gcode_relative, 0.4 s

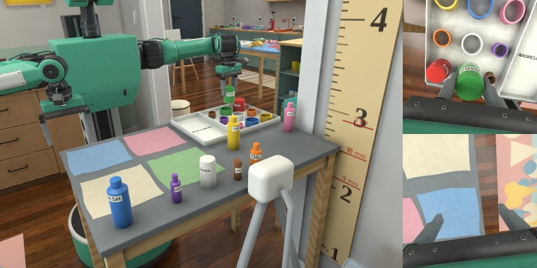R 450 -219 131, 0 0 -100, 0 -100 0, 110. L 377 469 121, 1 0 -100, 0 -100 0, 48. Base. Camera 1374 -317 489, -77 49 -41, 55 83 -5

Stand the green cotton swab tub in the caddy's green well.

T2 G91 G1 X-27.8 Y5.7 Z-24.6 A0.0 B0.0 C0.0 S37.7
